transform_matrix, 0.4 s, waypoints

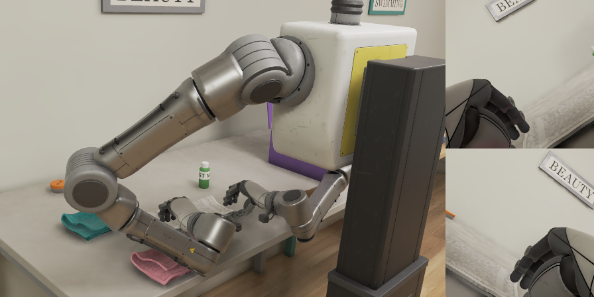R 393 -70 36, 66 2 -75, 75 -7 66, 22, tips 15 31 135, 25 70 136, 6 70 135, -11 70 131. L 416 134 36, 65 -14 -75, -75 7 -66, 25, tips 15 -30 134, 25 -71 136, 7 -71 135, -11 -72 131. Base. Camera -529 952 667, 66 -69 -31, -71 -70 7
right matrix: 0.041 0.750 0.660 0.393 0.998 -0.069 0.016 -0.070 0.057 0.658 -0.751 0.036; gripper: 0.022; thumb: 0.015 0.031 0.135; index: 0.025 0.070 0.136; middle: 0.006 0.070 0.135; ring: -0.011 0.070 0.131
left matrix: -0.147 -0.749 0.646 0.416 -0.987 0.071 -0.142 0.134 0.060 -0.659 -0.750 0.036; gripper: 0.025; thumb: 0.015 -0.030 0.134; index: 0.025 -0.071 0.136; middle: 0.007 -0.071 0.135; ring: -0.011 -0.072 0.131
base: 0.000 0.000 0.000

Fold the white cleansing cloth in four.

right matrix: -0.036 0.815 0.579 0.384 0.997 -0.006 0.071 -0.068 0.061 0.580 -0.813 0.055; gripper: 0.031; thumb: 0.014 0.026 0.135; index: 0.025 0.076 0.136; middle: 0.006 0.076 0.135; ring: -0.011 0.077 0.131
left matrix: -0.196 -0.808 0.556 0.399 -0.978 0.125 -0.164 0.139 0.063 -0.576 -0.815 0.055; gripper: 0.035; thumb: 0.014 -0.024 0.134; index: 0.025 -0.077 0.136; middle: 0.007 -0.077 0.135; ring: -0.011 -0.078 0.131
